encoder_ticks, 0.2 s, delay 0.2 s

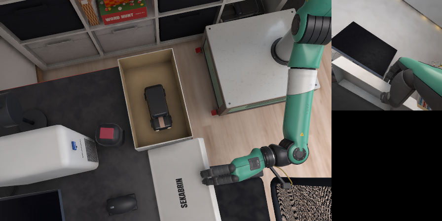R joints -74 20 52 -98 -74 110, 488 521 854, 82 2 -57, 57 0 82, 30, tips 22 30 153, 30 79 155, 6 80 154. Camera 619 475 1840, -4 -19 -98, -98 21 0
1210,2275,2639,937,1200,3302,30,22,30,153,30,79,155,6,80,154

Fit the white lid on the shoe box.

1208,2265,2665,798,1153,3312,15,23,49,148,30,67,151,6,74,152
